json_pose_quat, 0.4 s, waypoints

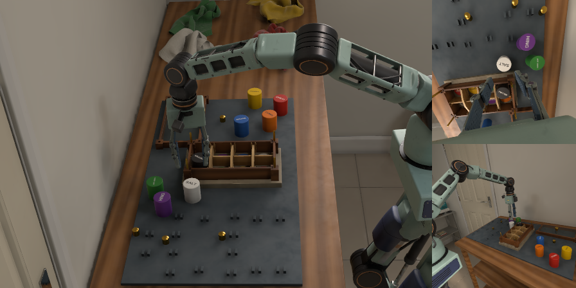R 636 -103 131, 0 -1 -100, 100 3 0, 60. Base. Camera 548 1333 1261, 1 -80 -60, -100 4 -7
{"arm": {"position": [0.636, -0.103, 0.131], "rotation": [0.002, 0.697, 0.717, -0.002], "gripper": 0.060}, "base": [0.000, 0.000, 0.000]}

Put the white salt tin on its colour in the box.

{"arm": {"position": [0.642, -0.081, 0.103]}}
